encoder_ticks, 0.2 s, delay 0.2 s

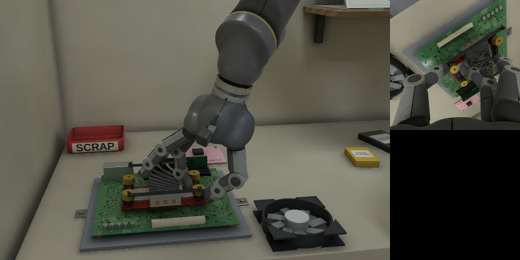R joints -31 27 -12 126 9 12 -2, 541 155 62, 30 5 -95, 94 14 30, 23, tips 0 -26 174, 30 94 176, 0 21 178, -30 98 176. Torso joints 763. Base. Camera 202 707 398, 50 -80 -34, -85 -53 0
1698,2357,1907,3483,2148,2185,2020,23,0,-26,174,30,94,176,0,21,178,-30,98,176,763,0,0,2048

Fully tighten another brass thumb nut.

1699,2358,1908,3481,2147,2187,2019,20,0,-28,176,30,124,157,0,18,178,-30,125,157,763,0,0,2048
